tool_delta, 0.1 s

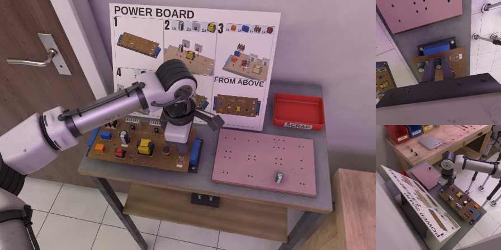R -47 628 403, 0 100 0, -20 0 -98, 17. Camera 675, -5 80 59, 100 6 0

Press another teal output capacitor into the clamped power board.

R500500499500500500513
